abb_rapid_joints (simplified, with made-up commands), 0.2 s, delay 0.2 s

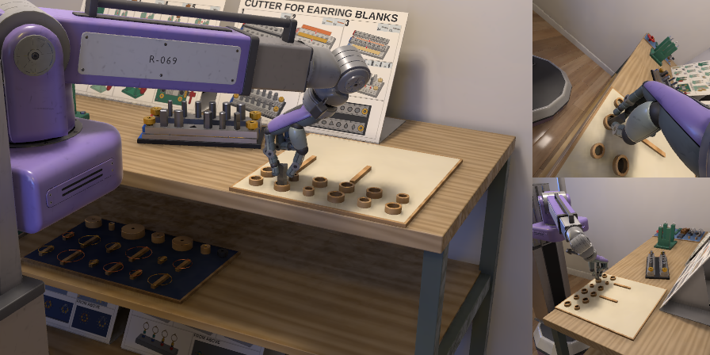R joints 35 80 89 30 -101 -125, 497 -207 48, 0 0 -100, -1 100 0, 10, tips 15 35 122, 24 60 122, 6 60 123, -9 31 78, -18 32 70. Torso joints 702. Base. Camera -864 -854 626, 83 42 -37, 45 -89 1
MoveAbsJ [34.5,79.6,89.0,30.2,-100.9,-124.9], v10, fine, tool0;
g_MoveTo 10.5;
Set_thumb [14.8,34.5,121.9];
Set_index [23.9,60.3,122.3];
Set_middle [6.5,59.6,123.1];
Set_ring [-8.5,31.3,78.5];
Set_little [-18.0,32.0,70.0];
Set_torso [702.2];
Set_base [0.0,0.0,0.0];

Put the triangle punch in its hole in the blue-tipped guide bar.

g_MoveTo 3.4;
Set_thumb [14.9,35.3,122.1];
Set_index [23.9,58.6,122.0];
Set_middle [6.5,51.7,123.1];
Set_ring [-8.6,31.2,78.1];
Set_little [-17.7,32.2,70.5];
